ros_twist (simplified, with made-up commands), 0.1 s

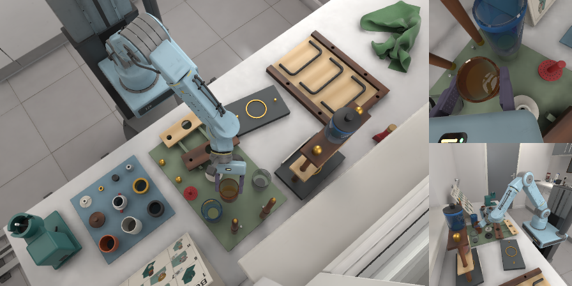R 661 -42 90, 60 -56 -57, -68 -73 0, 61. Base. Camera 852 -145 1055, -31 18 -93, 61 79 -5

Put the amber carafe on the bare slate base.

twist: {linear: {x: 0.000, y: 0.000, z: 0.000}, angular: {x: 0.00, y: 0.00, z: 0.00}}
gripper: {position: 0.051}
cmd_vel: {linear: {x: 0.000, y: 0.000}, angular: {z: 0.00}}
